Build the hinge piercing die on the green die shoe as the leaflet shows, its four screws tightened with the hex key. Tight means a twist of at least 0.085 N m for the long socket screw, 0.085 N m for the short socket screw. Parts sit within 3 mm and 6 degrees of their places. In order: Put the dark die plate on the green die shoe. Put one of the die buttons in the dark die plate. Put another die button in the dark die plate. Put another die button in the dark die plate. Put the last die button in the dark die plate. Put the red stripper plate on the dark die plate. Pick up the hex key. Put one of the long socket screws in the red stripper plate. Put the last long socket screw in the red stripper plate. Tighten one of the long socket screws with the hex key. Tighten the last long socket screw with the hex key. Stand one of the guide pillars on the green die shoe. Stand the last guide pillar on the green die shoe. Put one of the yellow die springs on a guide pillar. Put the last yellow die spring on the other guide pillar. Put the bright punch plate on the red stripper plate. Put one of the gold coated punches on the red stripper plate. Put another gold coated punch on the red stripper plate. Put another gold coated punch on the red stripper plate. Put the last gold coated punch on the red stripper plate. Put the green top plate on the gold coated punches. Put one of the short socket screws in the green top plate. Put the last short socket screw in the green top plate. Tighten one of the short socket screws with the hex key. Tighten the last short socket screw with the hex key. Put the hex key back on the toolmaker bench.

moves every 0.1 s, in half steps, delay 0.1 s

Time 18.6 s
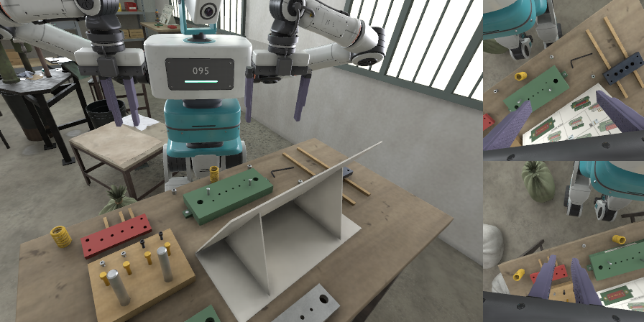C535 R429575394500600501599500514030e359518411 L523575408500600500599500514128e589531440

B508500530
L498500500 B505500518
R498500500 B502500508
R496500501 L498500498 B500500511
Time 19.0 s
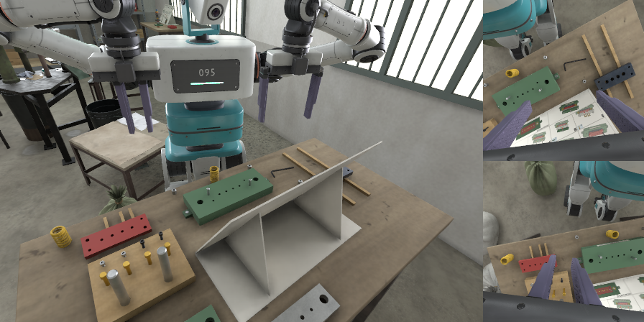C535 R440575386500600500597500526030e367518397 L532575411500600500597500526128e593531448

B500500526
R502500502 L502500502 B501500543
B501500555
R502500500 B501500563
